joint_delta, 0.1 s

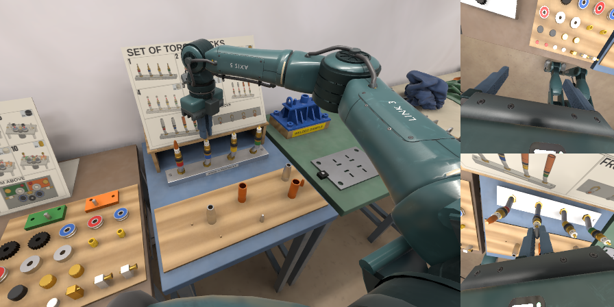R joints 96 26 -95 66 -84 89 -166, 581 -167 973, 1 0 -100, 43 -90 0, 11. L joints 5 107 12 124 113 -94 36, 314 364 1067, 0 0 -100, 0 -100 0, 110. Torso joints 378. Base. Head -24 41. Camera 106 -34 1315, 69 -31 -65, -41 -91 0

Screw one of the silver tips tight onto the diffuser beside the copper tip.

R497500499500499497501489 B500500500
